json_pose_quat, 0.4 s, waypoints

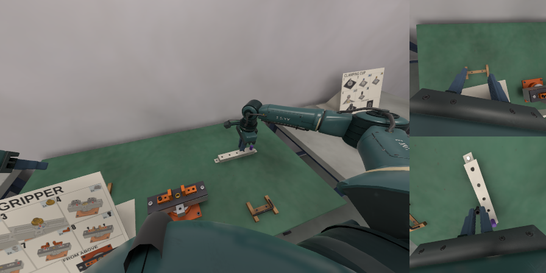R 482 -324 943, 2 0 -100, 99 -14 2, 12. L 467 376 1104, 47 -15 -87, -30 -95 1, 48. Base. Head -17 43. Camera 109 -24 1426, 70 -22 -68, -29 -96 0
{"right": {"position": [0.482, -0.324, 0.943], "rotation": [0.007, 0.755, 0.655, 0.007], "gripper": 0.012}, "left": {"position": [0.467, 0.376, 1.104], "rotation": [0.042, 0.956, -0.144, 0.251], "gripper": 0.048}, "base": [0.000, 0.000, 0.000], "head": [-0.299, 0.749]}

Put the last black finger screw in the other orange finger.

{"right": {"position": [0.450, -0.260, 0.961], "rotation": [0.006, 0.591, 0.807, 0.008], "gripper": 0.000}}
